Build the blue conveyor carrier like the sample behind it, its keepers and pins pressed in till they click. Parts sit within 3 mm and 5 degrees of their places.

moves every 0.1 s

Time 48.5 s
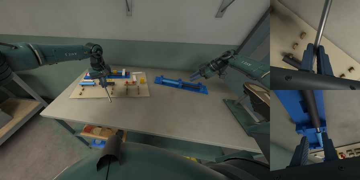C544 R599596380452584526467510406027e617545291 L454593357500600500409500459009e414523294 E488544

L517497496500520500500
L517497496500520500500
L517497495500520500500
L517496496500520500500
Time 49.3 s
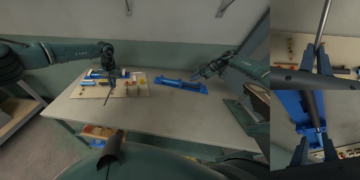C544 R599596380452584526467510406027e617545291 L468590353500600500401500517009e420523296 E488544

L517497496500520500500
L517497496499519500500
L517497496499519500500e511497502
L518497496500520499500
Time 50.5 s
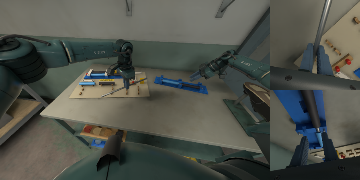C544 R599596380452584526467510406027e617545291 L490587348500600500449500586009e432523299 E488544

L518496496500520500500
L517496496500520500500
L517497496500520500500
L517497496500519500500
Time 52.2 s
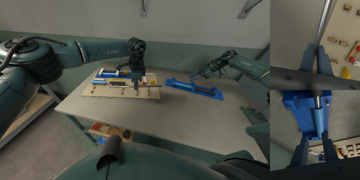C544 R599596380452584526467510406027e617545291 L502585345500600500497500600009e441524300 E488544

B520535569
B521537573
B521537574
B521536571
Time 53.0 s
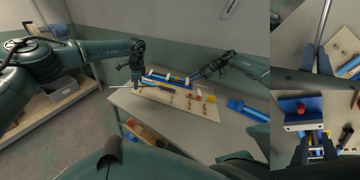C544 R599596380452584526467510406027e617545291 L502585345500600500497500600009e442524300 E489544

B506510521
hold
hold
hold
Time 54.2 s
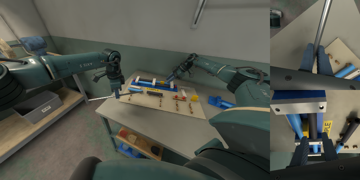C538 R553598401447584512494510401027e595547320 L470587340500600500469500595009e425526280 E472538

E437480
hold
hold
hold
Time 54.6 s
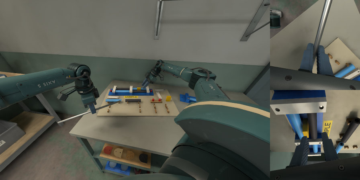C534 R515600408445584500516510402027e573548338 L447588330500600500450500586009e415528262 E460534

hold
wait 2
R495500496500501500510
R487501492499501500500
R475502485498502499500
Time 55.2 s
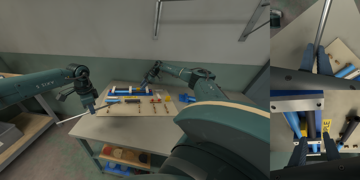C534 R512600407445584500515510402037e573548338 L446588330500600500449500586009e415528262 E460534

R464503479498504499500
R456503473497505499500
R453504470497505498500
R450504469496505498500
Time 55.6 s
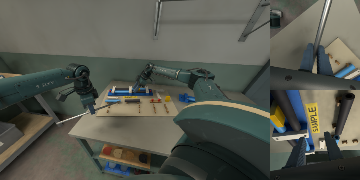C534 R495601397447585500509506401037e572548339 L446588330500600500449500586009e415528262 E460534

R450504469496505499500
R454505472497505499500
R459505475497504499500
R469504481498503500500
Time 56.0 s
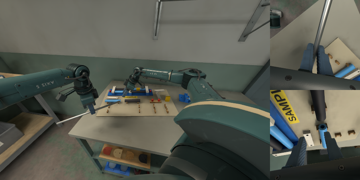C534 R476603385449586500502501400037e565549342 L446588330500600500449500586009e415528262 E460534

R481502488499502500500
R492501495
hold
hold
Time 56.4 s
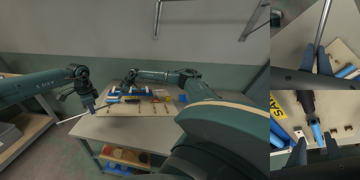C534 R470604382449586500501501400037e562549342 L446588330500600500449500586009e415528262 E460534

R500500500
hold
hold
R501501500
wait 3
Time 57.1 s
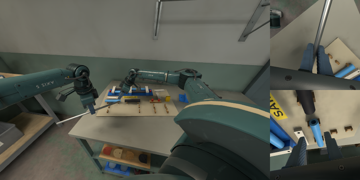C534 R471604382449586500501500400037e563549342 L446588330500600500449500586009e415528262 E460534

R496503500
R491507500499500500500
R485514499e485502504
R480519499
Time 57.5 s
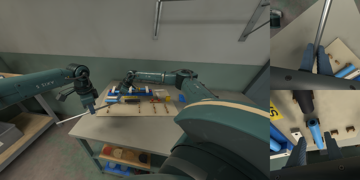C534 R466608382449586499501499400037e559550343 L446588330500600500449500586009e415528262 E460534

R481520500500501501500
R486519499
R493514499
R496508500
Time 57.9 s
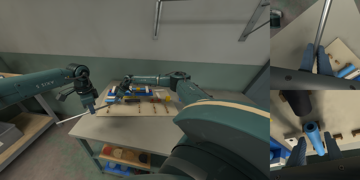C534 R461615382448585500500499400037e553553344 L446588330500600500449500586009e415528262 E460534

hold
hold
hold
R500500500500500500463
hold
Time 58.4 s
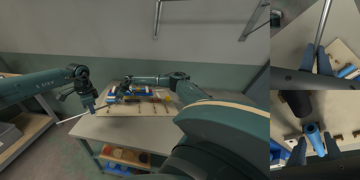C534 R461615382448586500500499400032e553553344 L446588330500600500449500586009e415528262 E460534

hold
hold
hold
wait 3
R501496500
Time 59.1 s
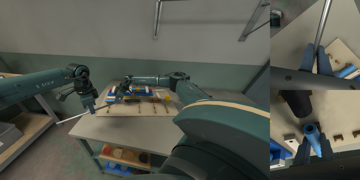C534 R461615382448585500500499400020e553554344 L446588330500600500449500586009e415528262 E460534

R501491500
R501482500500499500500
R503475498500498500500
R512470494500494500500
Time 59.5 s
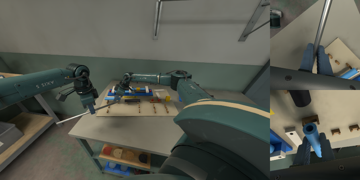C534 R462609382448586499501499400020e554551344 L446588330500600500449500586009e415528262 E460534

R524471489500489500500
R538480484500486500500
R548491480500484500500
R554497477500483500500
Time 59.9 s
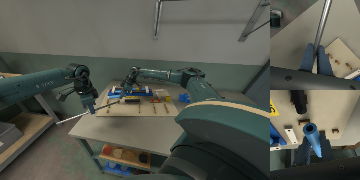C534 R476601376449586490519500402020e567548341 L446588330500600500449500586009e415528262 E460534

R555499476500483500500
R555500476500483500500
R554499476500483500500
R544490479500486500500
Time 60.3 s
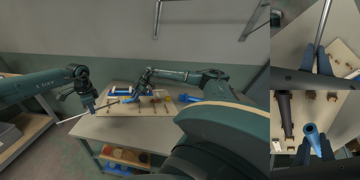C534 R498600366453586479542500409020e584546332 L446588330500600500449500586009e415528262 E460534

R529479482500489499500
R508471485
R491470487
R485478490499499500500
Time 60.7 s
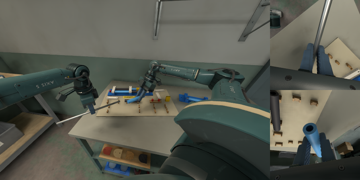C534 R504590359456586475550500414020e589544329 L446588330500600500449500586009e415528262 E460534

R487488493
R493496496
hold
hold
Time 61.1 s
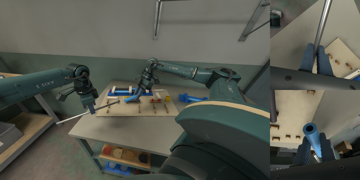C534 R500587357456586474551500414020e587544330 L446588330500600500449500586009e415528262 E460534

hold
R499501502
R497502504
R493504506500500501500
R491505507
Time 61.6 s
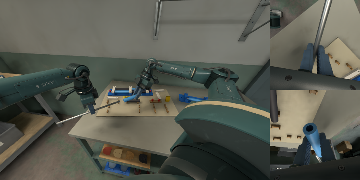C534 R499588358456586473551500414020e586544331 L446588330500600500449500586009e415528262 E460534

R490504506
R490503502
R491501499
R492500496
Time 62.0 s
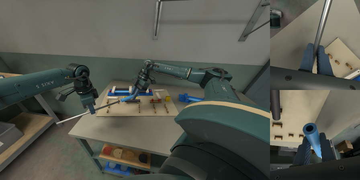C534 R495589360455585473551500414020e583545333 L446588330500600500449500586009e415528262 E460534

R492500495e497496503
R493500496
R495499497
R497500498
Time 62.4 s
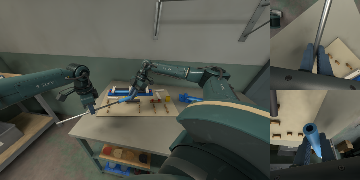C534 R492589358455586474551500414020e581544334 L446588330500600500449500586009e415528262 E460534

hold
hold
hold
R496500497
R491500494
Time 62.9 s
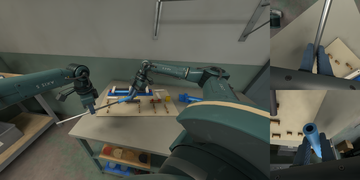C534 R491589358455585474551500414020e581544334 L446588330500600500449500586009e415528262 E460534

R481500489
R474500484
R468500481
R466500480
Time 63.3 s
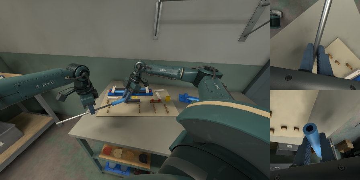C534 R481589352455586474551500414020e576545337 L446588330499600500449500586009e415528262 E460534

R466499480
R468500481 L501499500
R473500484
R479500487
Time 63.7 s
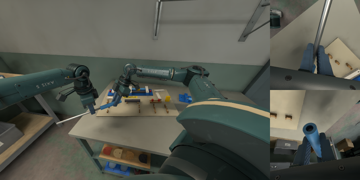C534 R468589344455586474551500414020e566545341 L446588330500600500449500586009e415528262 E460534

R487500492499501500500
R493500496
hold
hold
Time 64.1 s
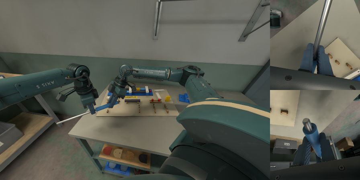C534 R464589342455585473551499414020e563546342 L446588330500600500449500586009e415528262 E460534

hold
R500501500501500500520
hold
hold
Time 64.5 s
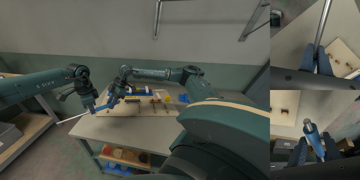C534 R464589342455585474551500414038e563546342 L446588330500600500449500586009e415528262 E460534

hold
hold
hold
R503495501
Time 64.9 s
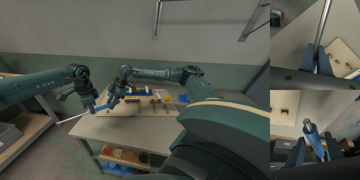C534 R464589342455585474551500414040e563546342 L446588330500600500449500586009e415528262 E460534

R507487504
R515480511500502500497
R524477520500505500500
R533483528500508500500
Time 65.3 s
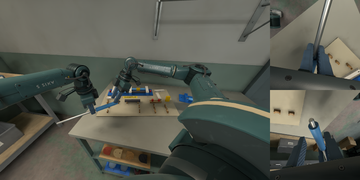C534 R472581348454585476547500412037e568544341 L446588330500600500449500586009e415528262 E460534

R539497534500512500500
R540512537500514500500
R539523537500515499500
R537529536500515499500
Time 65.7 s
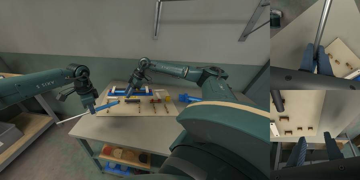C534 R488587363450586485528500404037e580544335 L446588330500600500449500586009e415528262 E460534

R537531535500515499500
R538531535501515500500
R538530535501515500500
R533526530500513499500
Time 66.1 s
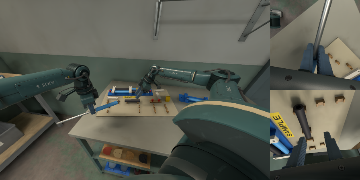C534 R504599377448586496507500400037e588545329 L446588330500600500449500586009e415528262 E460534

R524519523500510499500
R514511514500506500500
R506505505
hold
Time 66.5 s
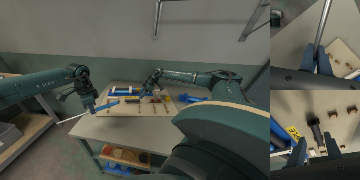C534 R509604382448586500500500400037e589546328 L446588330500600500449500586009e415528262 E460534

hold
hold
hold
R495503500 L500499500500489500500
R490508500 L500499500500477500500
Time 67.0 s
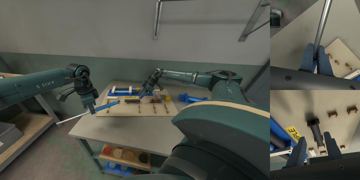C534 R508604382448586500500500400037e589546329 L446588330500600500445500583009e415528262 E460534

R483516500 L500499500500462500500
R479521499e486502511 L500500500501452500500
R480522499e485504510 L500500500501447500500
R485518500501501500500 L499499500500446500500
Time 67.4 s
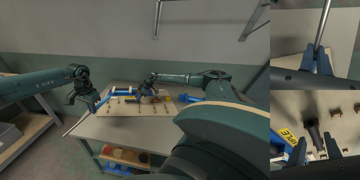C534 R501611382448586500500500400037e584547332 L446588330500600500406500535009e416526262 E460534

R492515500 L500499500500445500500
R496509500501500500463 L500499500500445501500
L500499500501446500500
L500499500501446500500
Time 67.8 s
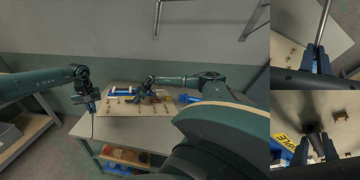C534 R498616382449586501500501400023e582549334 L446588330500600500409500458009e417524262 E460534

L500500499500445500500
L500499500500445500500
L500499500501446500500e506489501
L500499500501446501500
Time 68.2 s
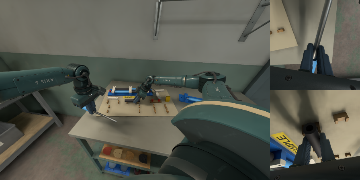C534 R498616382449586501500501400020e582549333 L446588330500600500465500406009e418521261 E460534

L500499500500445501500
L500499500500447500500
L499499500500456500500
L500499500500468500500
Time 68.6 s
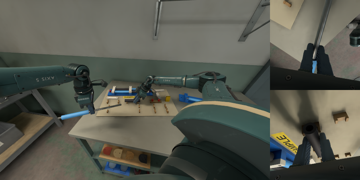C534 R498616382449586501500501400020e582549334 L446588330499600500536500407009e420518262 E460534

L500499500500483500500
L500499500500494500500
L500499499500499500500
hold
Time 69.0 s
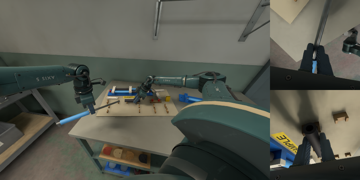C534 R498616382449586501500501400020e582549333 L446588330500600500550500414009e421517261 E460534

hold
R500496500
R500490500
R500481499500499500500 L500500500
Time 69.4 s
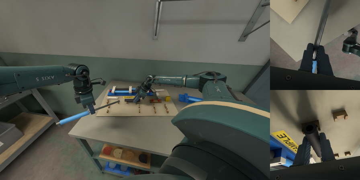C534 R498614382449586501500501400020e582549333 L446588330500600500550500414009e421517261 E460534

R501474496500496500500
R504466487500488500500
R508461476499480500500 L500499500
R512459465499474500500
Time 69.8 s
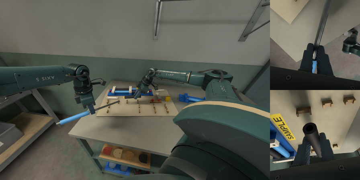C534 R500601376449586493515501401020e585546332 L446588330500600500550500414009e421517261 E460534

R514462458499472500500
R508470459500475500500
R500478465500481500500
R493488476499489500500
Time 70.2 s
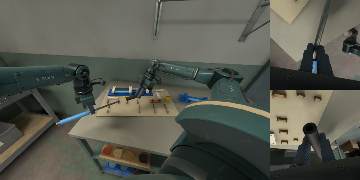C534 R503588361455586476547501412020e589544329 L446588330500600500550500414009e421517262 E460534

R490496486
R493500494
hold
R500500500
hold
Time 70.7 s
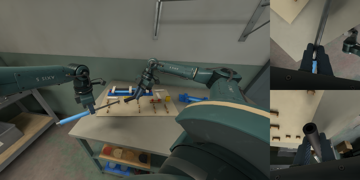C534 R500587357456586474551500414020e588544330 L446588330500600500550500414009e421517262 E460534

hold
R498500502
R496501504
R493502506
R490503506
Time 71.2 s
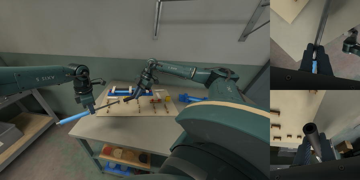C534 R499588358456586474551500414020e586544331 L446588330500600500550500414009e421517261 E460534

R489503505
R489502502501500499500
R491501499
R492500496
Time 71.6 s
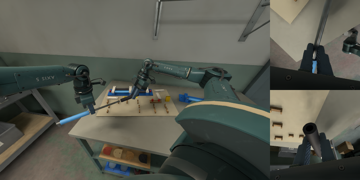C534 R494589359457586474551500414020e582545333 L446588330500600500550500414009e421517261 E460534

R493499495
R493499496
R494500497
R496500498
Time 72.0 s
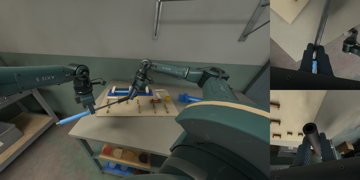C534 R492588358457586474551500414020e581545334 L446588330500600500550500414009e421517261 E460534

hold
hold
hold
R496500498e499497501
R491500494e496496503
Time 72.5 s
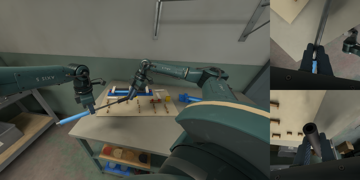C534 R491589357457586474551500414020e580545335 L446588330500600500550500414009e421517261 E460534

R482500489
R474500484
R468500481
R466500480
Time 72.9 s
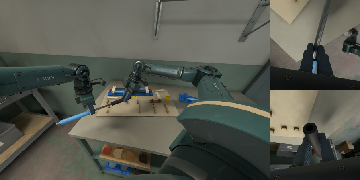C534 R481589352457587475551500414020e575544338 L446588330500600500550500414009e421517261 E460534

R466500480
R468500481499500501500
R473500484
R479500487
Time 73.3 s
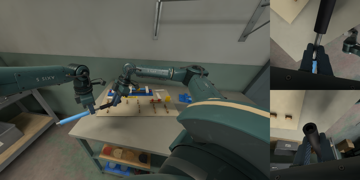C534 R468589344456586474551500414020e566545342 L446588330500600500550500414009e421517262 E460534

R487499492
R493499496
hold
hold
